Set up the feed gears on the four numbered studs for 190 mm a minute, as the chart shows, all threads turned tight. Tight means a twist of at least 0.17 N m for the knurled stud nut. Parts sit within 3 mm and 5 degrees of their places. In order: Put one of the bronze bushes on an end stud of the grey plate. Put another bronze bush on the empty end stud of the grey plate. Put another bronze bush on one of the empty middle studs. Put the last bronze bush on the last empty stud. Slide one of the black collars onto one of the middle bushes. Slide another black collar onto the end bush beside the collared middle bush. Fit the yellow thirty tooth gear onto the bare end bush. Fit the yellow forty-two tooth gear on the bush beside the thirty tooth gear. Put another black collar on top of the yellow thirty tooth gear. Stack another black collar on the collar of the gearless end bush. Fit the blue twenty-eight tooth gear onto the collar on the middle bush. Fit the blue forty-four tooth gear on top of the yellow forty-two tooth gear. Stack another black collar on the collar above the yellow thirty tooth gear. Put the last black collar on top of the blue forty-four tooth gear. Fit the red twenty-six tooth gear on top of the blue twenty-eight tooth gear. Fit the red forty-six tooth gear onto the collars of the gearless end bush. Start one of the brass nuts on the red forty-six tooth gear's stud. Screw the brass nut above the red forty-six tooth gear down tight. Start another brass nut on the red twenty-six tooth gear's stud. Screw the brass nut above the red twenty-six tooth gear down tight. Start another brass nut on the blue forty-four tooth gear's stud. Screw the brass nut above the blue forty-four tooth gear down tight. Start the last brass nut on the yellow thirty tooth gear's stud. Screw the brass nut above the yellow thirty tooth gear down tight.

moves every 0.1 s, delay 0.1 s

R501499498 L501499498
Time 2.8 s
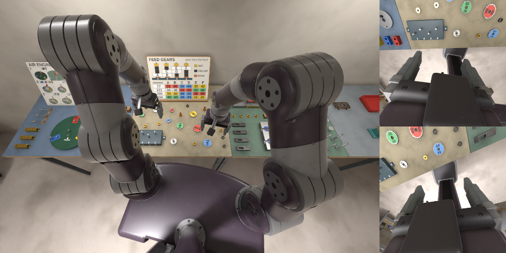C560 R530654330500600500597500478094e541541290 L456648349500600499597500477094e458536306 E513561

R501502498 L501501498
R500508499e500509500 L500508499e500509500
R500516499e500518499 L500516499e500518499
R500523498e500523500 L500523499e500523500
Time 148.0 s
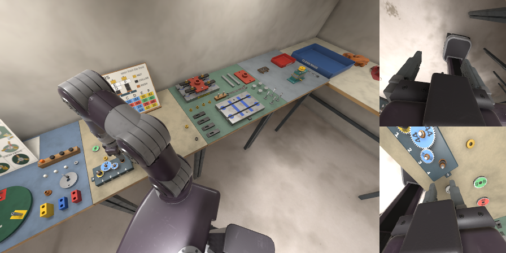C554 R418675333499600499490500599032e444557313 L380649196501600500531499595094e423537195 E428554

R551496525
R551498525
R551499524
R552500524
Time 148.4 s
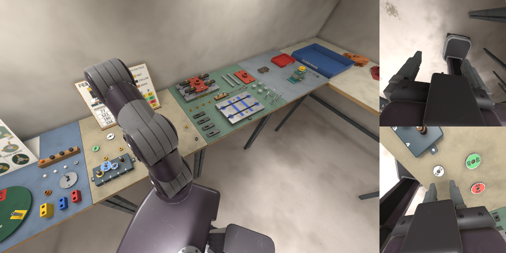C554 R439674344499600499490501599032e456554320 L379649196501600500531499595094e423537195 E428554

R553501523
R553502522501501499503
R553503521
R553504521
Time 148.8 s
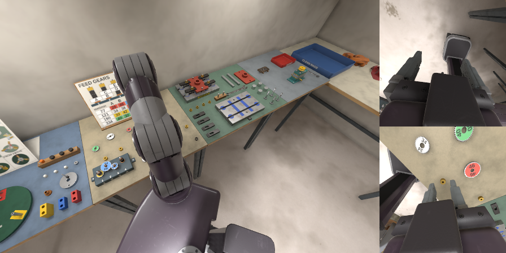C554 R460675353499600499490500600035e469554326 L379649196501600500531499595094e423537195 E428554

R553505520
R553507519
R553508519
R553511518
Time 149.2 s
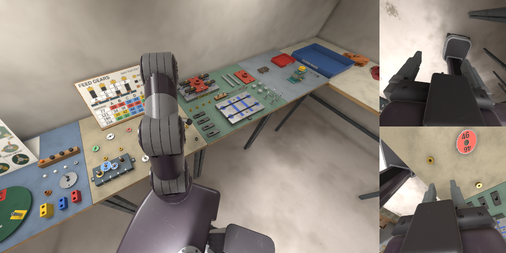C554 R482677360499600499491500600035e482556332 L379649196501600500531499595094e423537195 E428554

R553513517
R552517516
R550522515
R540526512
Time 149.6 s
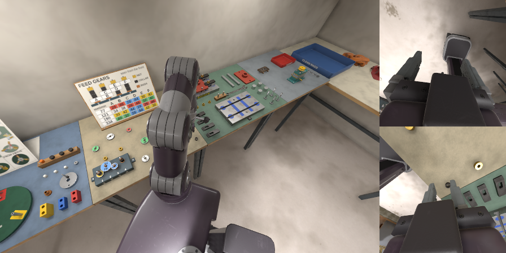C554 R503684367499600499491500600035e496562338 L379649196501600500531500595094e423537195 E428554

R527527508
R514521503
R505510500
hold
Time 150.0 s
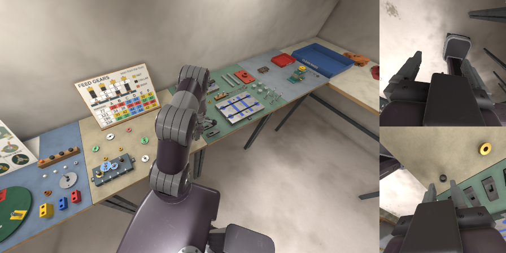C554 R513693370499600499490501600035e504572343 L379649196501600500531500595094e422537194 E428554

hold
hold
hold
hold
hold
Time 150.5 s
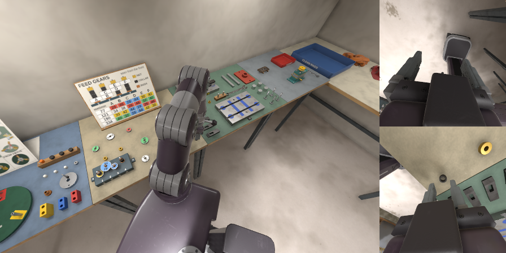C554 R513694370500600500491500600035e504573344 L379649196501600500531500595094e423537194 E428554

R499500499
hold
hold
hold
R500513500
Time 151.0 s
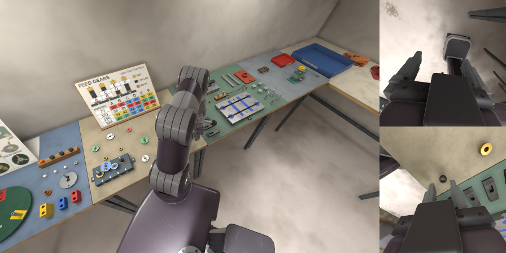C554 R513694370500600500491500600035e504573344 L379649196501600500531500595094e423537194 E428554

R500526500
R500525499
R500515499
R500506499
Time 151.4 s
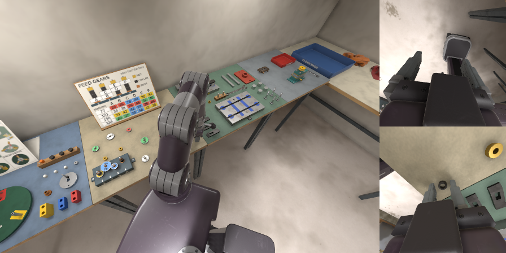C554 R513702370500600500491500600035e505580347 L379649196501600500531500595094e423537194 E428554

hold
hold
R500499499500500499465
hold
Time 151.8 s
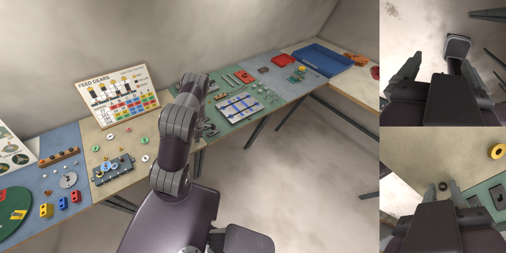C554 R513703370500600500491500600035e505581348 L379649196501600500531500595094e423537195 E428554

hold
hold
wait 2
R491493498
R479486497
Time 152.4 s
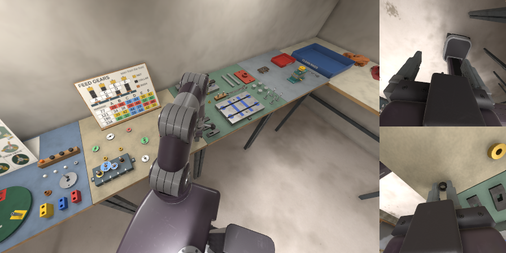C554 R512703370501600500491500600020e505581348 L379649196501600500531500595094e423537194 E428554

R465481495
R454481493500501501500
R449482491
R448484490
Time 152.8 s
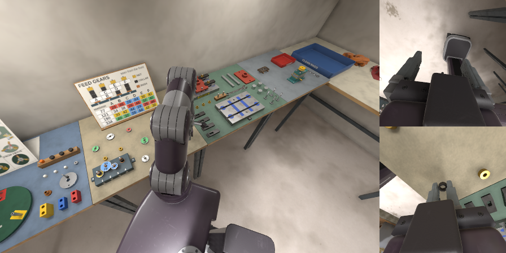C554 R499697369501600500491500600020e495574346 L379649196501600500531500595094e423537194 E428554

R448485488
R448486487
R448487486
R448487485
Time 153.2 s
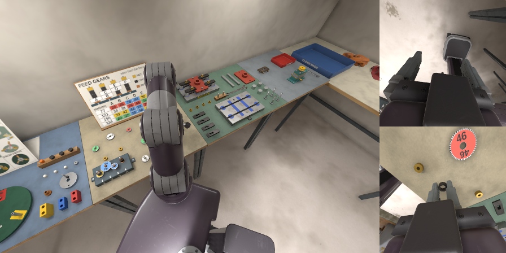C554 R475690364501600500492500600020e479568342 L379649196501600500531500595094e423537195 E428554

R448487483
R449488482
R449489481
R449490479
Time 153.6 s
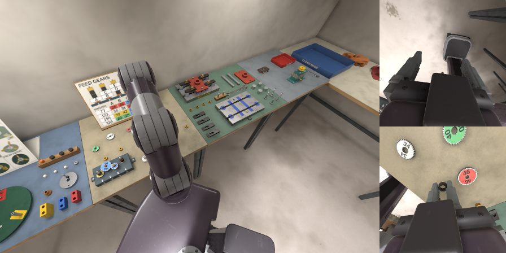C554 R454686358501600501492500600020e465564336 L379649196501600500531500595094e423537195 E428554

R450490478
R451490477
R451491475
R452492474
